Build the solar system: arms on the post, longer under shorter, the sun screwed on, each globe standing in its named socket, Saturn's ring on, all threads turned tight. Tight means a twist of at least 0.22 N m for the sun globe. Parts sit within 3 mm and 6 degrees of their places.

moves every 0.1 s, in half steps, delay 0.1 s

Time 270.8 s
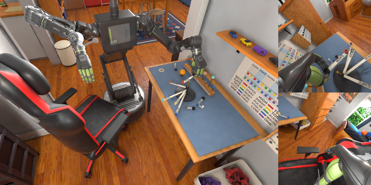C548 R425654429500600501540500408096t515488623i521606624m504606625r487607622l472604602e347587481 L594677451497600499467500594016t515469624i524437626m506437625r490457556l478459551e570671533

L492528498
L500512502
L500500502498500500500
L500496502
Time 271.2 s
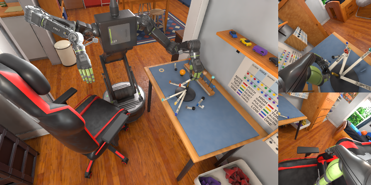C548 R425654429500600501540500408096t515488623i521606624m504606625r487607622l472604602e347587481 L593681450497600499470500595016t515468624i524437626m506437625r490457556l478459551e569673534

hold
L500498502498500502500
L497502503497500505500
L493506505496500507500
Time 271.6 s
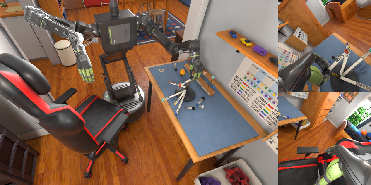C548 R425654429500600501540500408096t515488623i521606624m504606625r487607622l472604602e347587481 L592681450495600498470501595016t515468624i524437626m506437625r490457556l478459551e569673534

L492506506494500507500
L495506505494500507500
L495506505497500505500
L495506505497500505500
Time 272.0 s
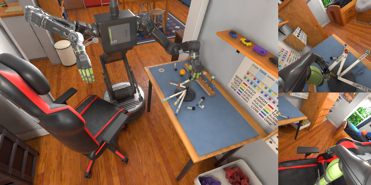C548 R425654429500600501540500408096t515488623i521606624m504606625r487607622l472604602e347587481 L591683451490599495470502595016t515468624i524437626m506437625r490457556l478459551e568675536

L495506503
L498508502
L498508502
L500506502
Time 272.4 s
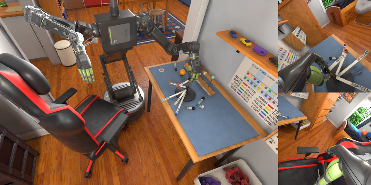C548 R425654429500600501540500408096t515488623i521606624m504606625r487607622l472604602e347587481 L590685451489599494470503595016t515468624i524437626m506437625r490457556l478459551e567676537

hold
hold
hold
L500510502
L500524500
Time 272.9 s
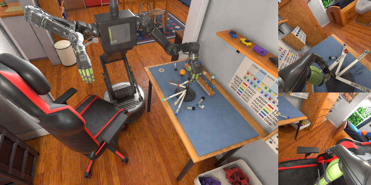C548 R425654429500600501540500408096t515488623i521606624m504606625r487607622l472604602e347587481 L590686451489599494470503595016t515468624i524437626m506437625r490457556l478459551e567677538

L498538500
L498544502
L500544502
L500542502498500500500e482520506
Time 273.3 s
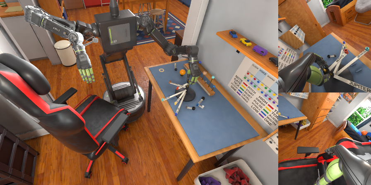C548 R425654429500600501540500408096t515488623i521606624m504606625r487607622l472604602e347587481 L590695451488599494470503595016t515469624i524437626m506438625r490457556l478459551e565680540

L500534502
L500522502
L500510502
hold
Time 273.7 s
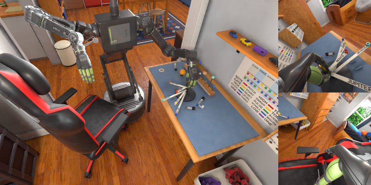C548 R425654429500600501540500408096t515488623i521606624m504606625r487607622l472604602e347587481 L590701451489599493470503595016t515469624i524437626m506438625r490457556l478459551e562683541

Lt502486496i498509497m500505498
Lt502484495i498510497m500506498
Lt502488496i498508497m500505498
L500500500t500496499i500503499m500501499
L500498500t500501500i500499500m500499500
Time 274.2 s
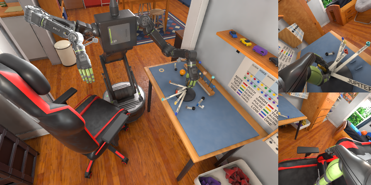C548 R425654429500600501540500408096t515488623i521606624m504606625r487607622l472604602e347587481 L590701451489599493470503595017t516469624i524437625m507438625r490457556l478459551e562683541

L500496502t500503500i500497500m500496500
L502492502t500505500i500495500m500495500
L505474503t500508500i500491500m500491501r500500503l500501503
L511454505t500506500i500494500m500494501r500501503
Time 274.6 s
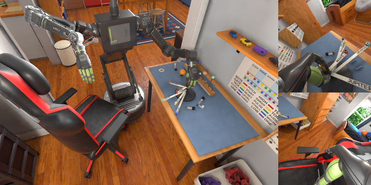C548 R425654429500600501540500408096t515488623i521606624m504606625r487607622l472604602e347587481 L591699451489599493470503595027t515474624i524432626m507432625r490457556l478459551e563682541

L528448511i500497500r500502507l501502506
L546454516t500503500i500498500m500498500r500501504l501501503
L554464514502498500500
L556478505502494500500r500500502l500500502
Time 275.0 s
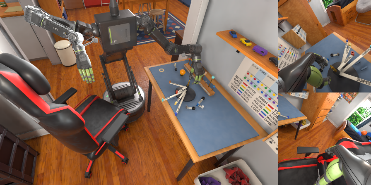C548 R425654429500600501540500408096t515488623i521606624m504606625r487607622l472604602e347587481 L600690453489599494469503595037t515479624i524427626m507428625r490459562l479461556e568676539

L563502485502486498500
L568528464503480497500r500500502
L564552451503478495500r500500502l500500502
L557566447503478495500r500500502
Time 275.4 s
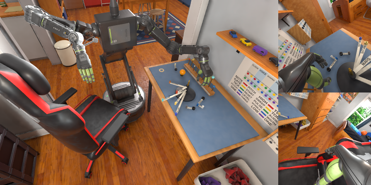C548 R425654429500600501540500408096t515488623i521606624m504606625r487607622l472604602e347587481 L614695447491599495457501590038t515479624i524427626m507427625r490459564l478461558e569670530

L544576452503480495500
L531580462503484495500r500501501l501500501
L517574479501490496500
L506560493
